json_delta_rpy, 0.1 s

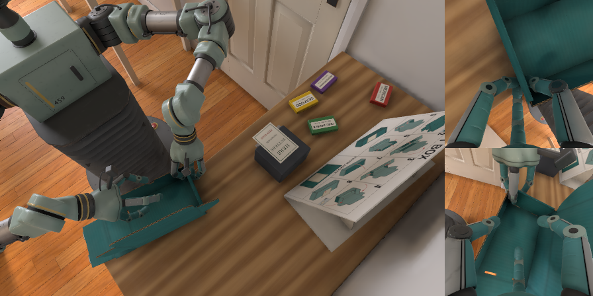R 542 -3 99, 18 72 -68, 95 -30 -7, 73, tips 0 -44 146, 38 22 146, -39 23 147. L 544 124 30, 23 -27 -93, -12 -96 24, 5, tips 0 17 146, 7 -3 145, -4 -5 145. Base. Camera 854 57 804, -37 23 -90, 65 76 -7

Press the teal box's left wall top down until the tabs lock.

{"right": {"position": {"x": 0.8, "y": 0.3, "z": 3.1}, "rotation": {"roll": 0.3, "pitch": -0.4, "yaw": -0.3}, "grip": 0.45, "thumb": {"thumb_x": 0.0, "thumb_y": 1.4, "thumb_z": 0.0}, "index": {"index_x": -1.0, "index_y": -0.6, "index_z": 0.0}, "middle": {"middle_x": 1.1, "middle_y": -0.6, "middle_z": 0.0}}, "left": {"grip": 0.00}}
